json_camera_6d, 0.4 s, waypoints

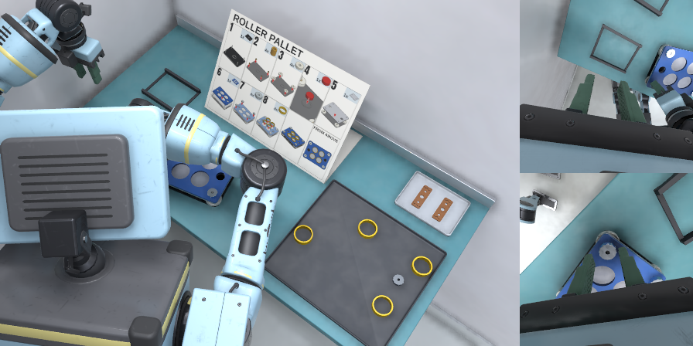R -267 -19 1355, 2 49 87, -42 -79 45, 36. L -415 -238 1273, 2 49 87, 90 37 -23, 35. Base. Camera 1231, -2 -50 -87
{"right": {"position": [-0.267, -0.019, 1.355], "rotation": [-0.906, 0.375, -0.195, -0.422, -0.786, 0.452], "gripper": 0.036}, "left": {"position": [-0.415, -0.238, 1.273], "rotation": [0.431, -0.788, 0.439, 0.902, 0.367, -0.227], "gripper": 0.035}, "base": [0.000, 0.000, 0.000]}

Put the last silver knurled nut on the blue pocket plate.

{"right": {"position": [-0.195, 0.000, 1.316], "rotation": [-0.895, 0.394, -0.209, -0.446, -0.773, 0.452], "gripper": 0.036}, "left": {"position": [-0.414, -0.238, 1.273], "rotation": [0.135, -0.863, 0.487, 0.991, 0.109, -0.081], "gripper": 0.035}, "base": [0.000, 0.000, 0.000]}
